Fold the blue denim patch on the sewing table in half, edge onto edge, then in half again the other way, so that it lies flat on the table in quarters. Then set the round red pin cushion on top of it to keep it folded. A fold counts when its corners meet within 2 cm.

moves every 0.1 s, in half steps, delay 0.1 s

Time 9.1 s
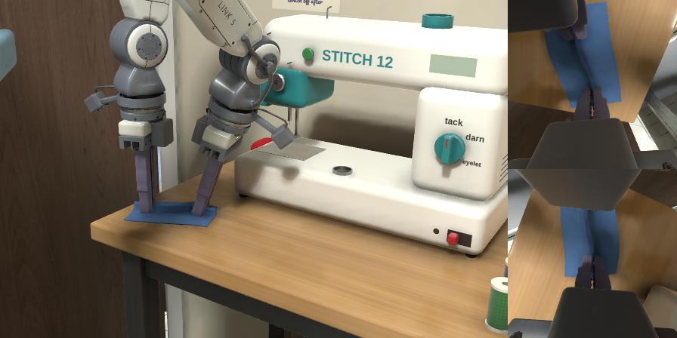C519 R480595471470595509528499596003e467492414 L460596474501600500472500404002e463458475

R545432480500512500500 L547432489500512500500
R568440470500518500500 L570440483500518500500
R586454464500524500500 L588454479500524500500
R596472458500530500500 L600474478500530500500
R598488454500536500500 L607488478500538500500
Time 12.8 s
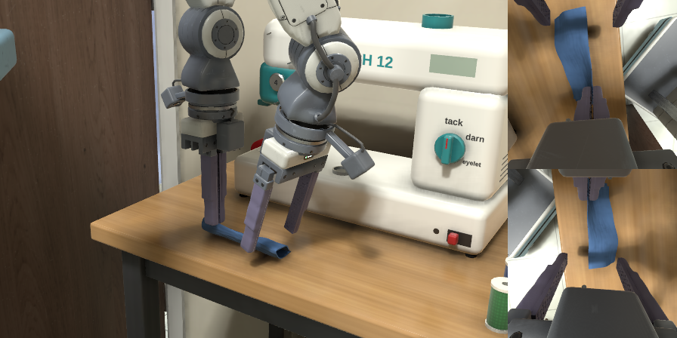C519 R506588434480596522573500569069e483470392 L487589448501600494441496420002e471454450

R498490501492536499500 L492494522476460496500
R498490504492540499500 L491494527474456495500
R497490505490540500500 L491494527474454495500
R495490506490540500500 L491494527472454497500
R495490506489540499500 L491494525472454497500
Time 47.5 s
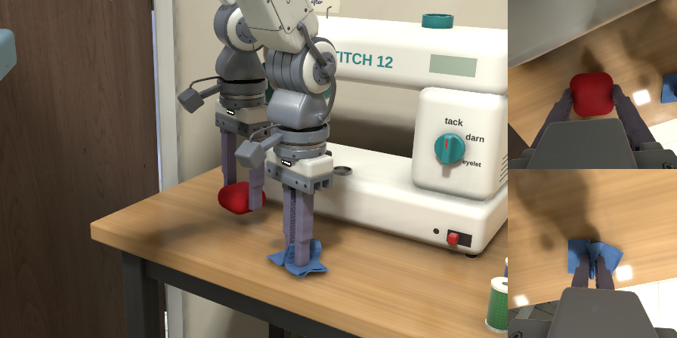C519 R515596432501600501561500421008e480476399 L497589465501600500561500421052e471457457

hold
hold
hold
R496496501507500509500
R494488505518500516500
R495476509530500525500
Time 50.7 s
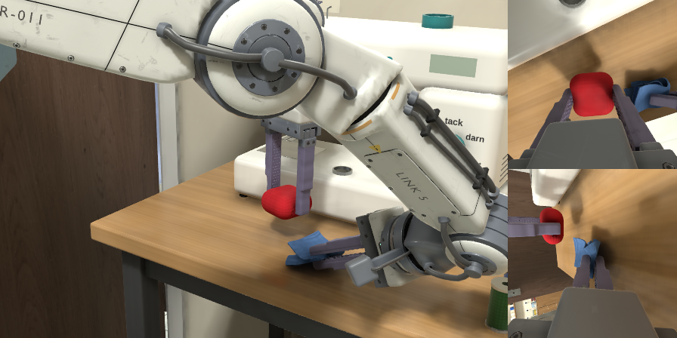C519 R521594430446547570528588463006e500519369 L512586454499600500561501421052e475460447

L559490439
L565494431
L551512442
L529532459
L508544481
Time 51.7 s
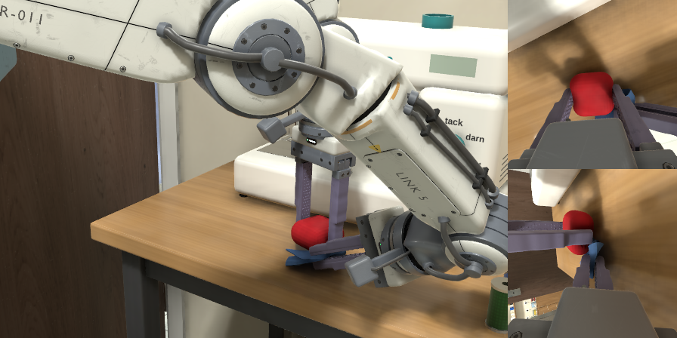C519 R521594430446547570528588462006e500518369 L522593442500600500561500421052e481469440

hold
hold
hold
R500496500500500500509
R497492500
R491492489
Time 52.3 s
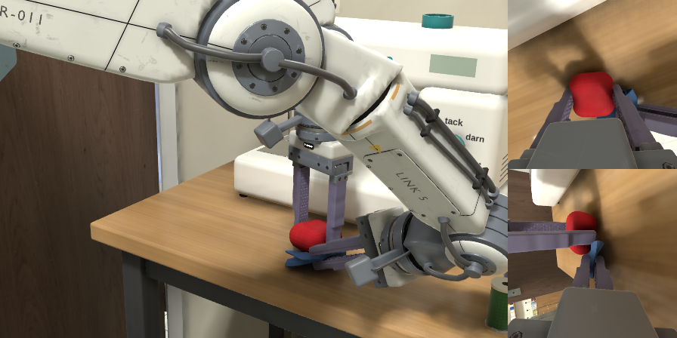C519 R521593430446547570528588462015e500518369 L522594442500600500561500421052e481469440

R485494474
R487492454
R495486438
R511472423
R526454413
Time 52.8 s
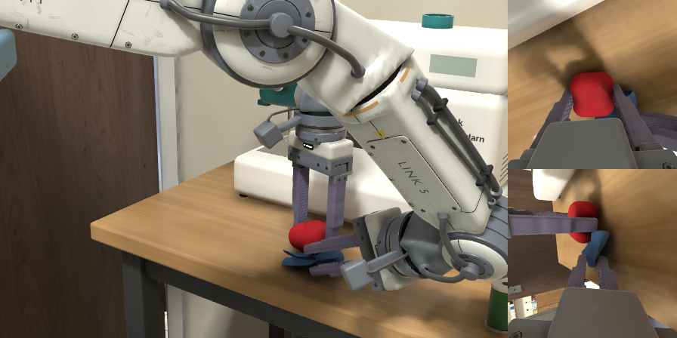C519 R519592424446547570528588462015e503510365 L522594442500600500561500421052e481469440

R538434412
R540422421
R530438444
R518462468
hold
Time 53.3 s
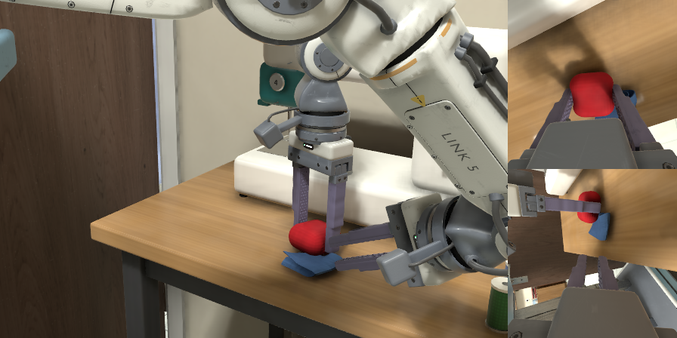C519 R525580409446547570528588462015e505502356 L522594442500600500561500421052e481469440

hold
hold
hold
L498484501
L497470500
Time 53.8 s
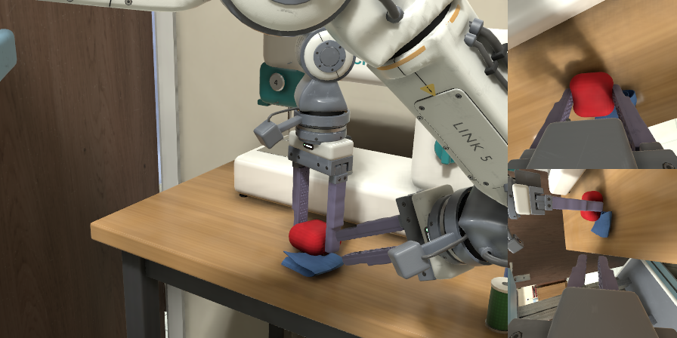C519 R526579408446547570528588462015e505502356 L522594442500600500561500421052e481469440

L498456491
L497454477
L498468456
L499488440501500502496
L498514443
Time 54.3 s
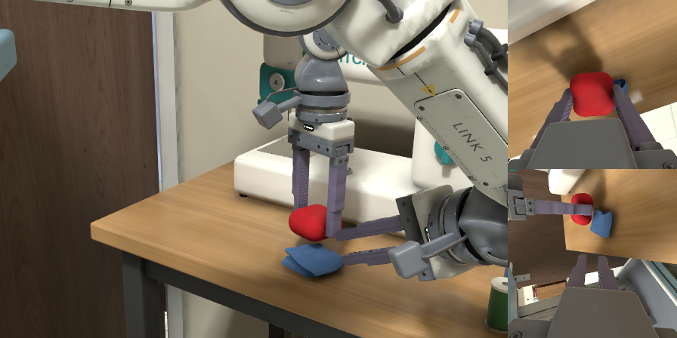C519 R526579408446547570528588462015e505502356 L521587437500600500561500421051e479464437

L498532458
L497538477
L500536490
L500526497499500498500
hold
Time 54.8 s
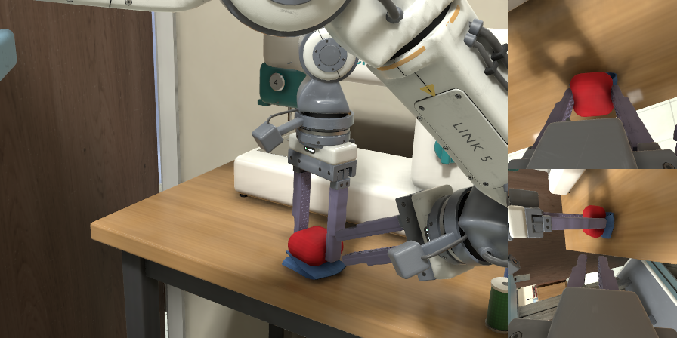C519 R526579408446547570528588462015e505502356 L521593432499600500561501421049e481468433

L500506500
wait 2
L500502500
hold
L497504500500496500500
hold
L497502500
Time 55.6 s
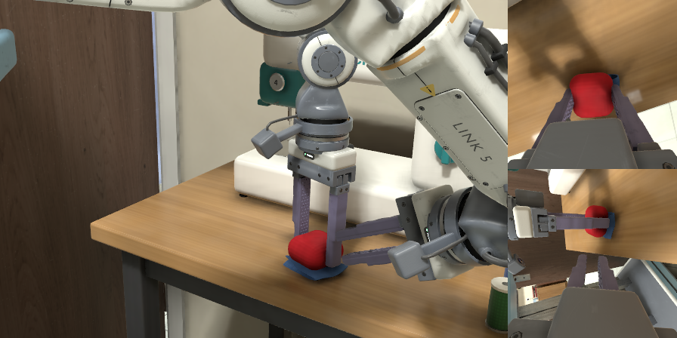C519 R526579408446547570528588462015e505502356 L521594432500600500562500422049e481469433

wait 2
L498498501500494500500
L496498501500488500500
L493498501500482500500
L490500500500478500500
L490500500500476500500
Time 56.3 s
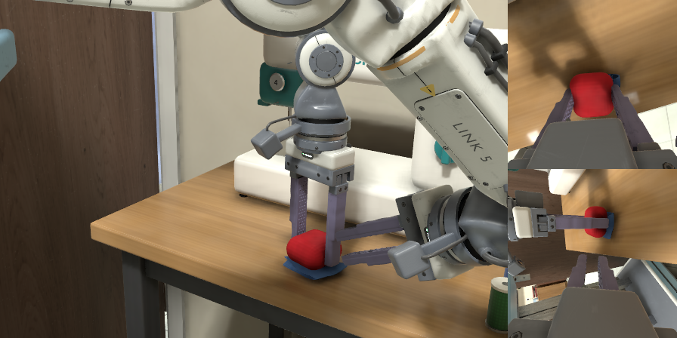C519 R526579408446547570528588462015e505502356 L520594432500600500567500426049e481468433

L490500500500476500500
L494500499500482500500
hold
hold
hold
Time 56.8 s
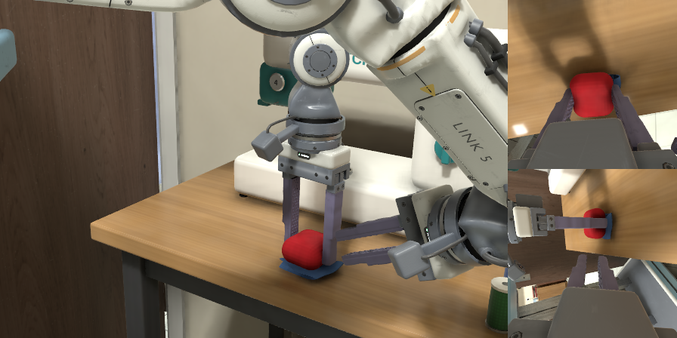C519 R526579408446547570528588462015e505502356 L519594432500600500576500435049e480468433

hold
L498500501500500500527
hold
hold
hold
L500496500
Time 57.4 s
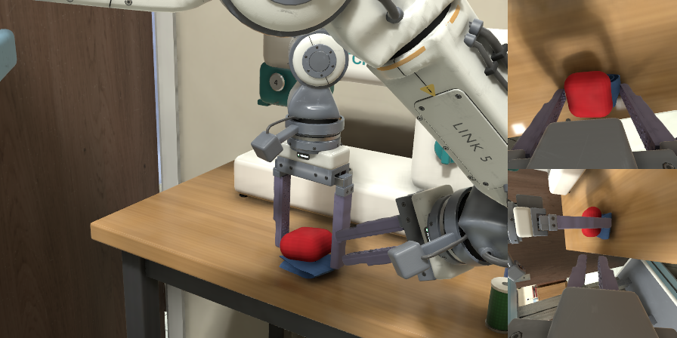C519 R526579408446547570528588462015e505502356 L519594432500600500576500435076e480467433

L500484500
L500468500
L498448504
L494434515
L482432542
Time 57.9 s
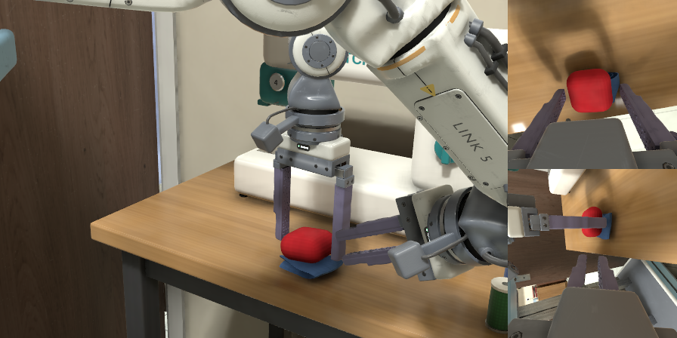C519 R526579408446547570528588462015e505502356 L518589432500600500576500435076e478462434

L465442573
L453460595
L447476605
L453488593
L463496572
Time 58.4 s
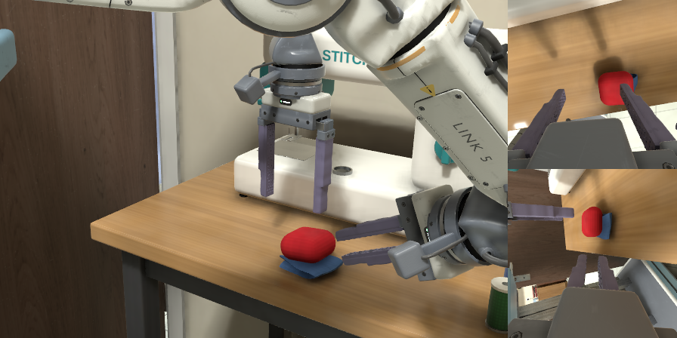C519 R526579408446547570528588462015e505502356 L511580447500600500576500435076e472454444

L476498544
hold
hold
hold
hold
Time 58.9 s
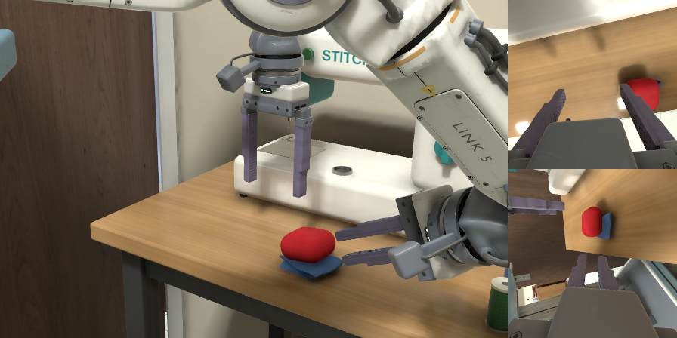C519 R526579408446547570528588462015e505502356 L508579454500600500576500435076e470453448

hold
L513502475500500500460
L528506445500500500460
L545508414500500500460
L553512395500500500485
L552520398
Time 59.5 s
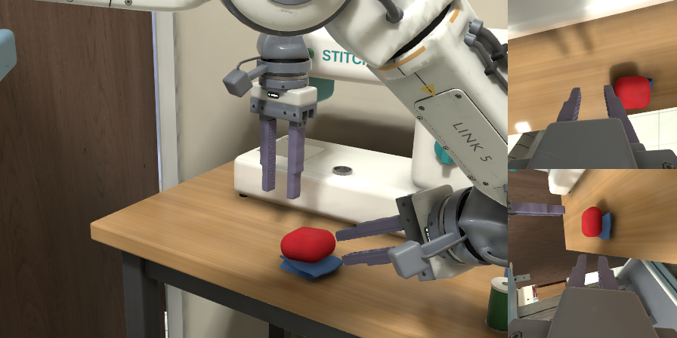C519 R526579408446547570528588462015e505502356 L512580446500600500576500435026e473455441

L545530412
L530540441
L515544468
L506540488
L502530496
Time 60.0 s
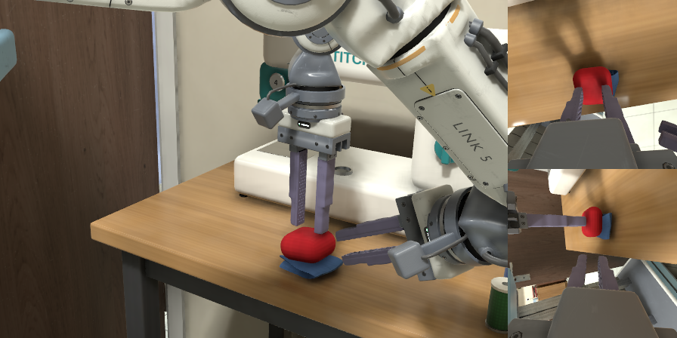C519 R526579408446547570528588462015e505502356 L519587433500600500576500435026e478463434

L500518500500500500500
hold
L498508501
hold
hold
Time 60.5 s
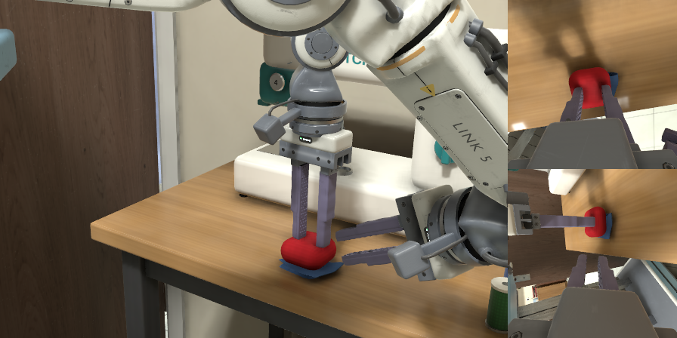C519 R526579408446547570528588462015e505502356 L519589432500600500576500435026e479464433

hold
L494504499500494500500
L493506501500488500500
L489506499500480500500
L487506500500476500500
L486504498500472500500
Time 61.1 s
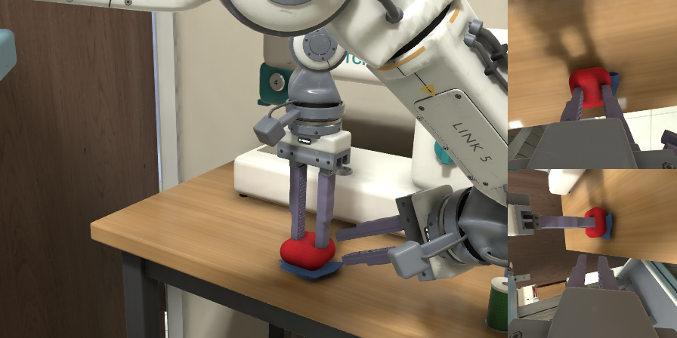C519 R526579408446547570528588462015e505502356 L518589432500600500580500440026e479464433

L486504498500472503500
L486504498500474503500
L489504499500476503500
L490504500
L493504501500490500500
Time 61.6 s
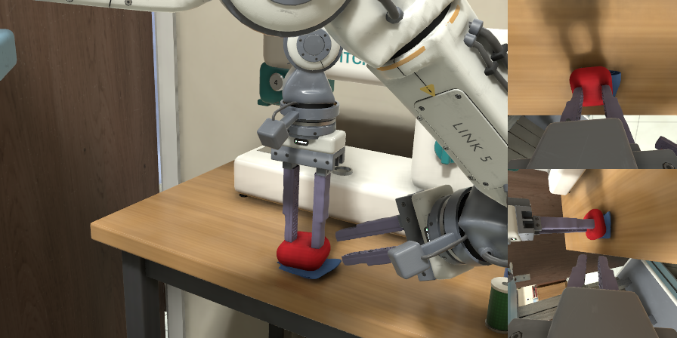C519 R526579408446547570528588462015e505502356 L517589432500600500589500455026e478463433

hold
hold
hold
hold
L493480508
L489458519501502502540
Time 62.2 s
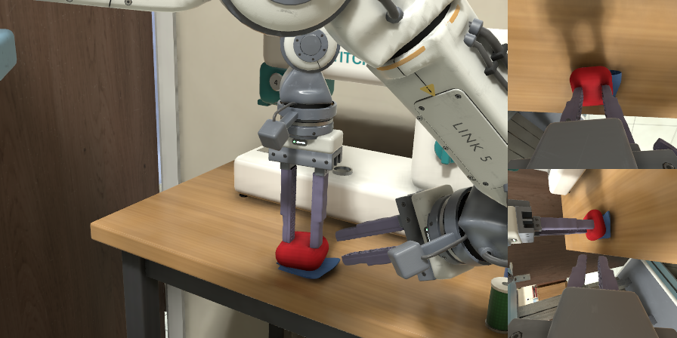C519 R526579408446547570528588462015e505502356 L516589432500600500590500457026e478463433

L479450547501510502540
L469458575498518501539
L461468599498526501500
L458474609498528501500
L462480598500524500500
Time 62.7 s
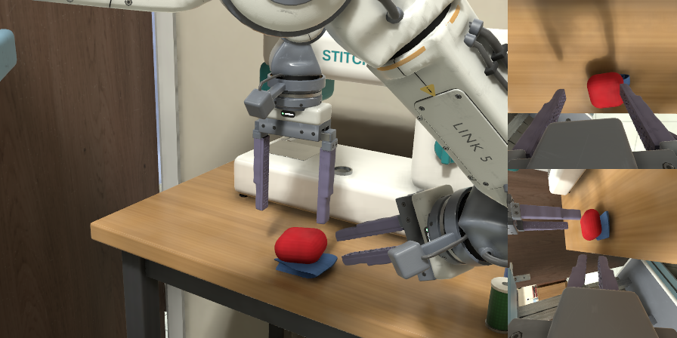C519 R526579408446547570528588462015e505502356 L511582443500600500586500449076e473455442

L468484579500520500500
L478490550
hold
L496498511
hold
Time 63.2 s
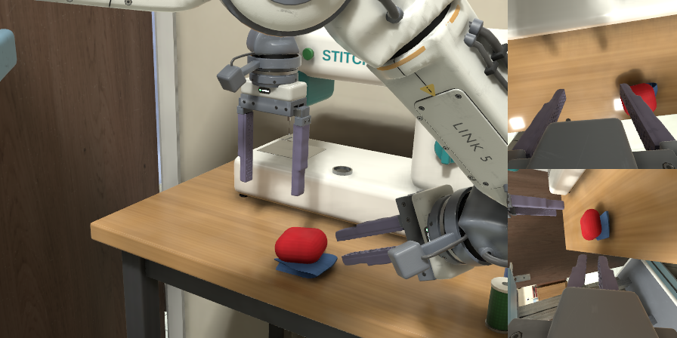C519 R526579408446547570528588462015e505502356 L506579456500600499580500440076e470452449

hold
hold
L504506499501496489460
L506510501502492476460
L507512502503490472460
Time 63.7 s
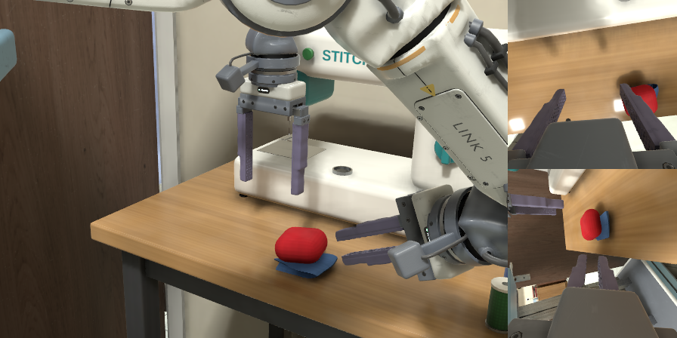C519 R526579408446547570528588462015e505502356 L507580456504600500581497441046e470452449

L505508503503492475470
L505506503505494481500
L506506501505494484500
L508508497505496484500
L507508499506496482500
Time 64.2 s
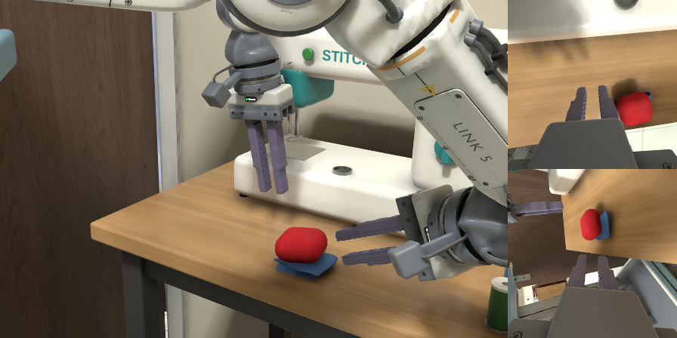C519 R526579408446547570528588462015e505502356 L508582456519598504582486445016e469451449

L505512503513496477500
L508516507522496470500
L511518507533498467500
L512518509537502466500
L511516507541506468500
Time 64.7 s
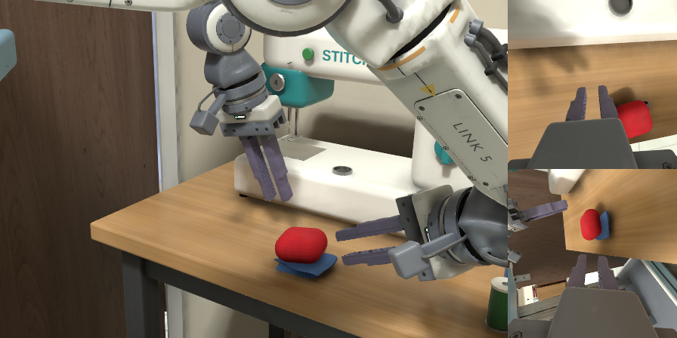C519 R526579408446547570528588462015e505502356 L510585457536592517580479444016e472454444

L509516505543508471500
L511514504546510474500
L511514504547512476500
L511514504547514479500
L510514503548514480500
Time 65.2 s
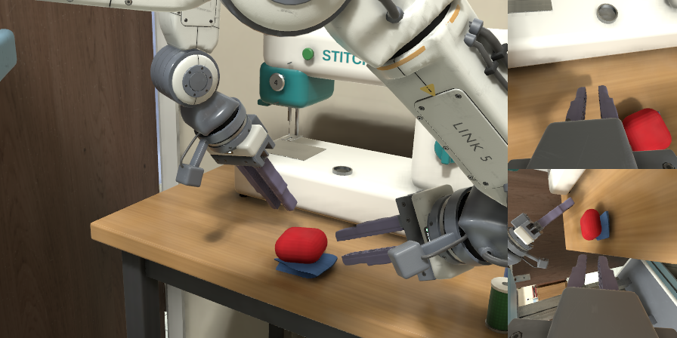C519 R526579408446547570528588462015e505502356 L512588458553576539572484433016e480466433

L510512503548514480500
L510512503548514480500
L507510502542512482500
L506508501536510484500
L503504500525506490500
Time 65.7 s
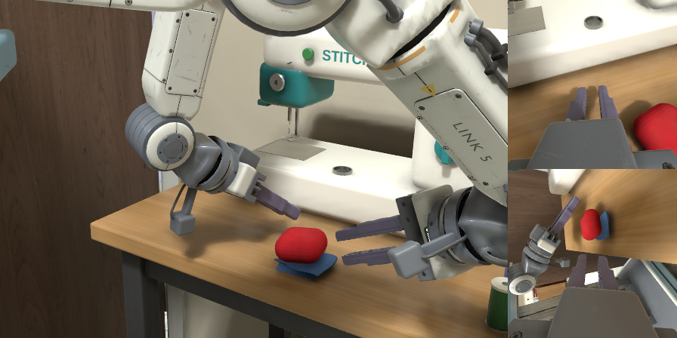C519 R526579408446547570528588462015e505502356 L514590458565555553565497424016e484483422

hold
hold
hold
hold
L503502500500510500500
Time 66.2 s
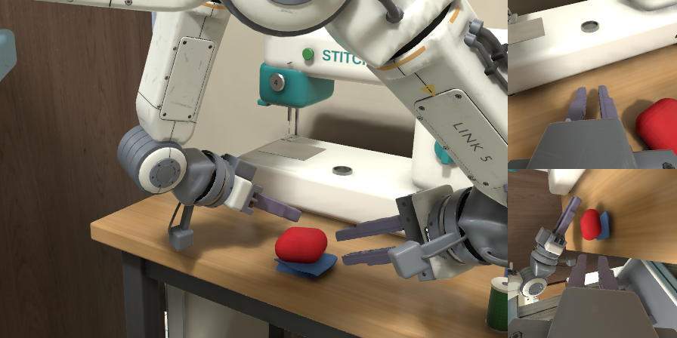C519 R526579408446547570528588462015e505502356 L514590458567550556564501423016e485487420

L506502501499520498500
L510504503500530500500
L513502500497538500500
L514502499498542501500
L513502497497544500500
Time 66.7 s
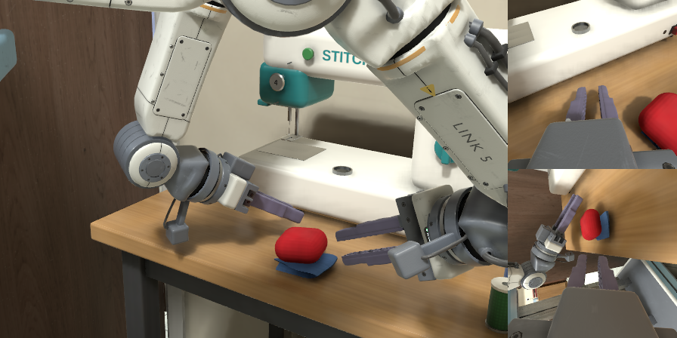C519 R526579408446547570528588462015e505502356 L516591458576550542549500413016e486488430

L513504497499546498500
L512504499499544498500
L510504500499540498500
L507500499500532500500
hold
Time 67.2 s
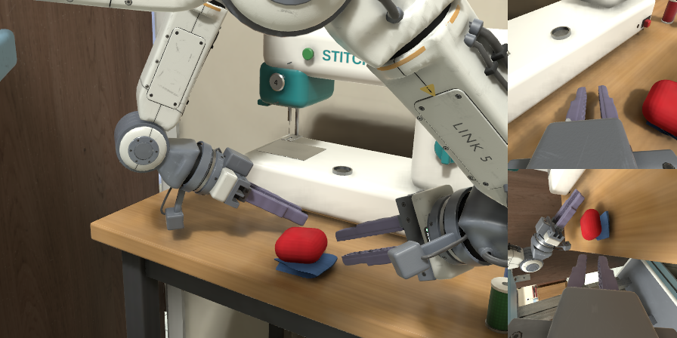C519 R526579408446547570528588462015e505502356 L518592458584550520523500403016e486490449

hold
L502500499500504500500
hold
hold
hold
R503496495500500500540 L494498499500512500509
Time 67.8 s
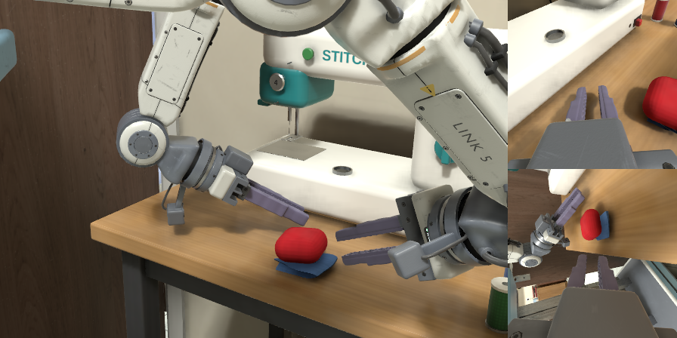C519 R526579408446547570528588462015e505502356 L519592458585550516518500402016e485489452

R505492491500500500540 L486496498500524500518
R509488483500500500540 L478492497500536500500
R510484480500500500522 L472490494500546500509
R513484477 L471488492500550500500
R513482477 L468488492500554500509
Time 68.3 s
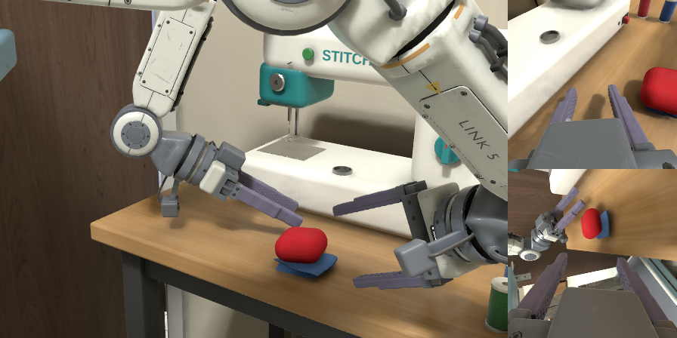C519 R527577405446547570528588462070e505501354 L515591457586550500500500400043e480488468

R514482476 L468488492500554500500
R513482475 L468488492500556500509
R512482476 L467488490500556500500
R512484476 L465490491501554502509
R510484480 L469492493501546502500
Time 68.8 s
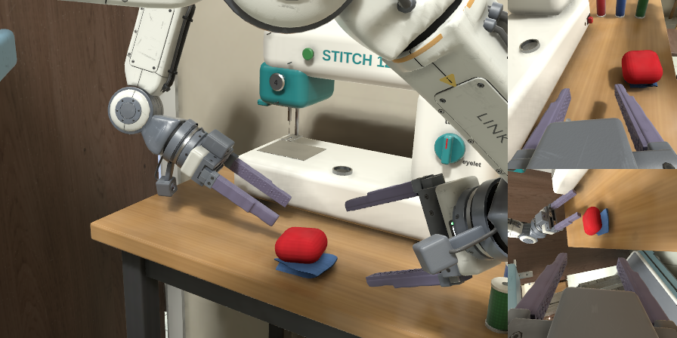C519 R530574401446547570528588462070e505501351 L510589456581550469465500406070e469484485

R510488484 L476494496501536502500
R505492491 L485496497501524502500
hold
hold
hold
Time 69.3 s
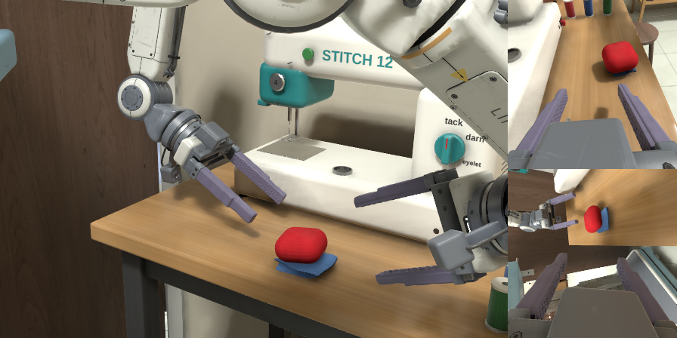C519 R531572398446547570528588462070e505501350 L506588455573551455447501415070e465482489

hold
hold
L500504477500498503509
L501510453502494506500
L503516426503490510500
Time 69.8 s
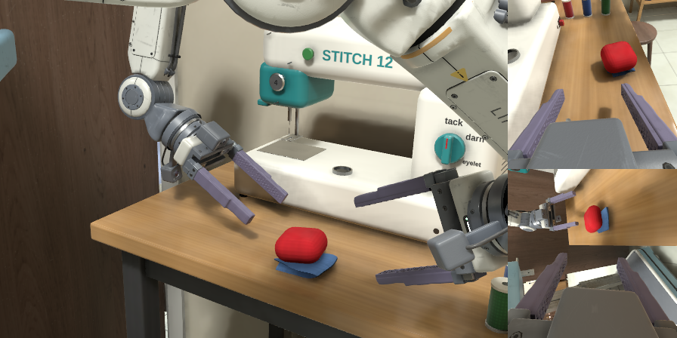C519 R531572398446547570528588462070e505501350 L506588453572552455447500415079e466482487

L505520415507486512500
L512522417506488511500
L521524426505490509500
L534522443
L541520455
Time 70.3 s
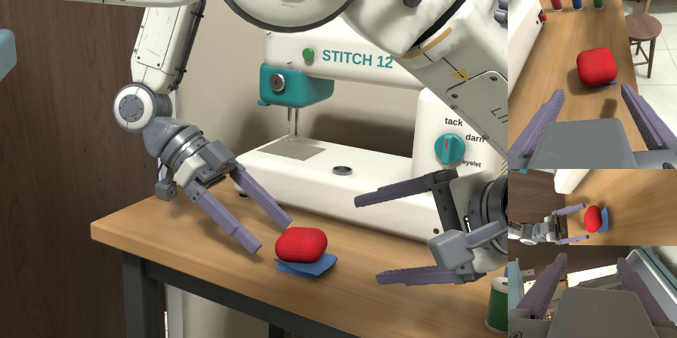C519 R531572398446547570528588462070e505501350 L509592438572558462453499412079e478483469

L539518469
L531514478
L525512486
L515508491
L509506495
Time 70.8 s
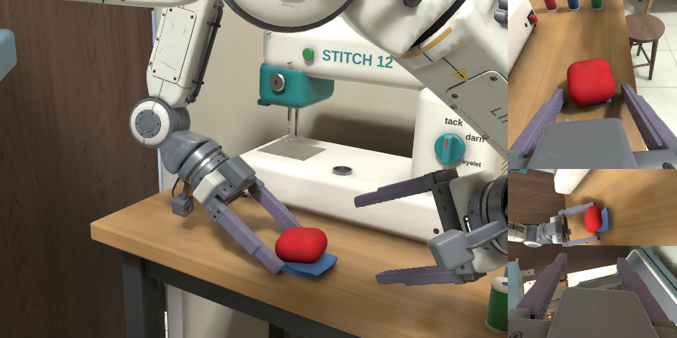C519 R531572398446547570528588462070e505501350 L515595433572559462454499411079e482485462

hold
hold
L502500499500500500487
hold
hold
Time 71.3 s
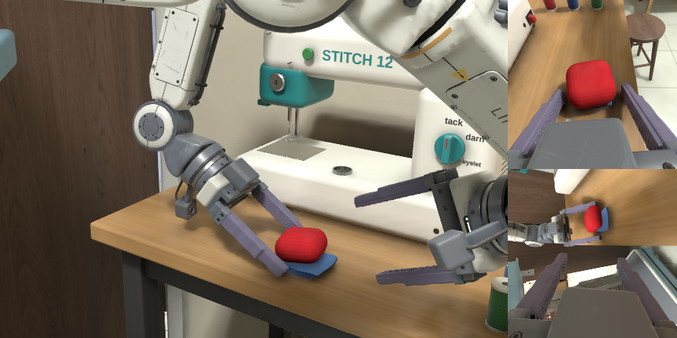C519 R531572398446547570528588462070e505501350 L516596433572559462454499411066e482486461

hold
L500500500500500500492
hold
L498500501500500500490
L498500501500500500490
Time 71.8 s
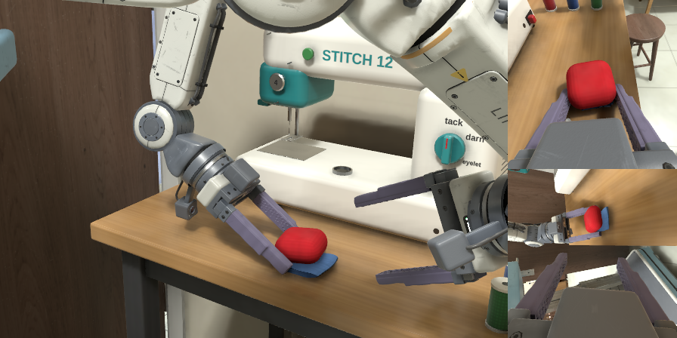C519 R531572398446547570528588462070e505501350 L516596433572559462454499411050e482486461

L498500501500500500493
L500500500
hold
hold
L500500500500500500508
hold
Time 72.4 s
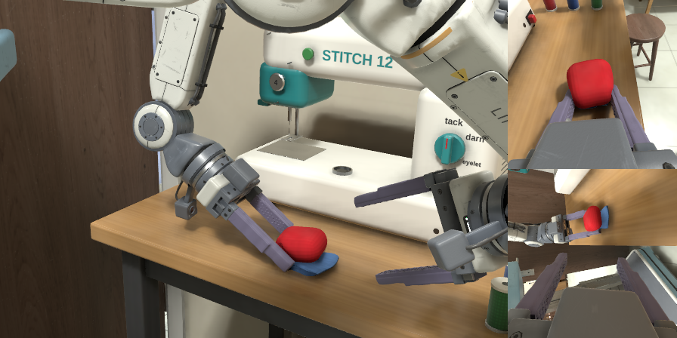C519 R531572398446547570528588462070e505501350 L516596433572559462454499411053e482486461

hold
L500500500500500500497
hold
hold
L500498500500500500511
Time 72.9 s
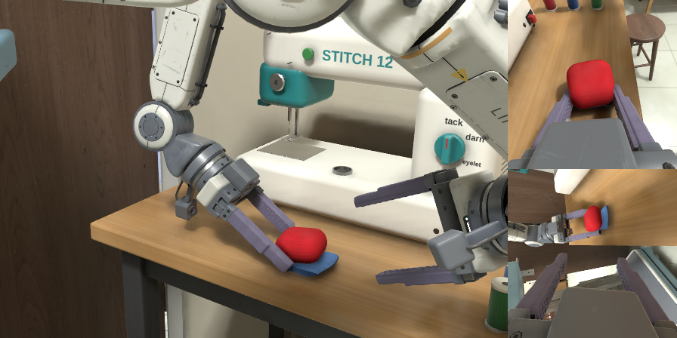C519 R531572398446547570528588462070e505501350 L516596433572559462454499411050e482486461

hold
hold
L500500500
L500500500500500500516
hold
